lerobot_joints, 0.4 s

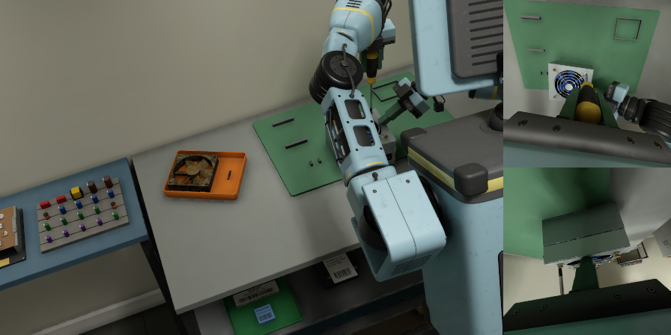R joints 86 25 -69 82 102 -54 -48, 554 22 113, 2 81 -59, -100 2 0, 0. L joints 131 1 -106 46 -65 92 37, 613 38 268, 0 -1 -100, -11 -99 1, 31. Torso joints 440. Base. Camera -572 575 1235, 69 -10 -71, -26 -96 -13
{"right_j1.pos": 86.1, "right_j2.pos": 25.3, "right_j3.pos": -69.4, "right_j4.pos": 82.0, "right_j5.pos": 102.4, "right_j6.pos": -53.6, "right_j7.pos": -48.5, "right_grip.pos": 0, "left_j1.pos": 131.3, "left_j2.pos": 1.1, "left_j3.pos": -106.1, "left_j4.pos": 46.4, "left_j5.pos": -65.3, "left_j6.pos": 91.6, "left_j7.pos": 36.8, "left_grip.pos": 28, "t1.pos": 440.1, "forward.pos": 0.0, "left.pos": 0.0, "turn_left.pos": 0.0}

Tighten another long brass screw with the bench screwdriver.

{"right_j1.pos": 85.9, "right_j2.pos": 25.0, "right_j3.pos": -69.9, "right_j4.pos": 81.4, "right_j5.pos": 102.0, "right_j6.pos": -53.9, "right_j7.pos": -48.5, "right_grip.pos": 0, "left_j1.pos": 133.3, "left_j2.pos": 1.3, "left_j3.pos": -110.9, "left_j4.pos": 47.7, "left_j5.pos": -61.0, "left_j6.pos": 89.4, "left_j7.pos": 91.1, "left_grip.pos": 0, "t1.pos": 440.2, "forward.pos": -0.1, "left.pos": 0.1, "turn_left.pos": 0.0}
